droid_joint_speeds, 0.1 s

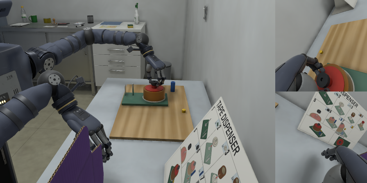R joints 78 27 -65 110 -131 102 -110, 539 -61 118, 0 0 -100, 100 0 0, 96, tips 15 -12 123, 21 106 124, 4 106 125, -13 107 122, -28 104 102. L joints -12 100 11 87 114 -55 -24, 505 525 114, -1 0 -100, -94 33 1, 38, tips 15 -20 124, 24 -74 125, 6 -73 125, -10 -43 56, -22 -42 51. Torso joints 555. Base. Camera 918 -534 556, -40 83 -40, 90 43 -1

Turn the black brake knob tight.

[-0.01, 0.02, 0.01, 0.01, 0.01, -0.01, -0.01, 0.00, 0.000, 0.000, 0.000, 0.000, 0.000, 0.000, 0.000, 0.000, 0.000, 0.000, 0.000, 0.000, 0.000, 0.000, 0.000, 0.40, 0.51, -0.77, 0.59, -1.07, 0.44, 2.54, 0.59, 0.000, 0.000, 0.000, 0.000, 0.000, 0.000, 0.000, -0.010, 0.001, 0.000, 0.001, 0.012, 0.005, 0.006, 0.013, -0.001, 0.000, 0.000, 0.00]
